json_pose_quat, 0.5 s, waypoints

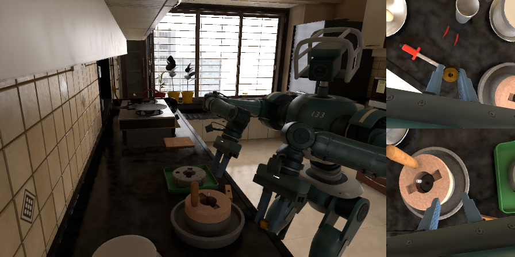R 505 -23 154, 42 1 -91, -14 -99 -8, 40. L 580 305 185, 38 6 -92, 17 -99 1, 27. Base. Camera 967 672 552, -45 -85 -28, -89 46 1
{"right": {"position": [0.505, -0.023, 0.154], "rotation": [0.022, -0.974, 0.079, -0.212], "gripper": 0.040}, "left": {"position": [0.580, 0.305, 0.185], "rotation": [0.014, -0.977, -0.085, -0.195], "gripper": 0.027}, "base": [0.000, 0.000, 0.000]}

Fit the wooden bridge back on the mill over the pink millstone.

{"right": {"position": [0.439, -0.066, 0.097], "rotation": [0.080, -0.933, -0.278, -0.213]}, "left": {"position": [0.580, 0.304, 0.186], "gripper": 0.000}}
